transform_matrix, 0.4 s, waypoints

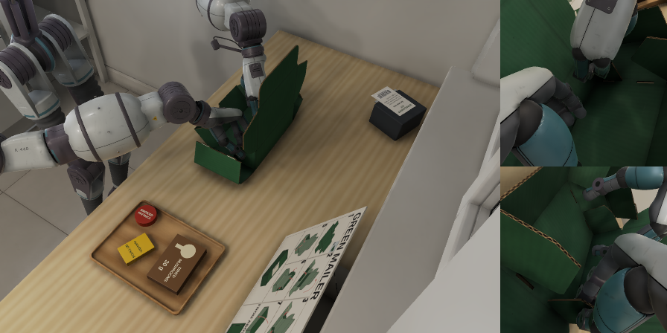R 645 -36 53, 57 -17 -80, 27 96 -1, 0, tips 15 47 152, 29 63 155, 7 66 152. L 624 110 63, 7 1 -100, -64 77 -4, 83, tips 21 -6 153, 30 -110 154, 6 -110 154. Base. Camera 945 -739 928, -23 59 -78, 92 39 2
right matrix: -0.774 0.274 0.571 0.645 0.215 0.962 -0.171 -0.036 -0.596 -0.010 -0.803 0.053; gripper: 0.000; thumb: 0.015 0.047 0.152; index: 0.029 0.063 0.155; middle: 0.007 0.066 0.152
left matrix: -0.766 -0.639 0.068 0.624 -0.640 0.768 0.010 0.110 -0.059 -0.036 -0.998 0.063; gripper: 0.083; thumb: 0.021 -0.006 0.153; index: 0.030 -0.110 0.154; middle: 0.006 -0.110 0.154
base: 0.000 0.000 0.000

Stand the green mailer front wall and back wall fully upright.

right matrix: -0.788 0.270 0.553 0.647 0.209 0.963 -0.172 -0.040 -0.579 -0.020 -0.815 0.038; thumb: 0.025 0.076 0.140; index: 0.029 0.043 0.146; middle: 0.007 0.059 0.149
left matrix: -0.399 -0.893 0.206 0.577 -0.910 0.413 0.028 0.144 -0.111 -0.177 -0.978 0.093; gripper: 0.084; middle: 0.006 -0.111 0.154
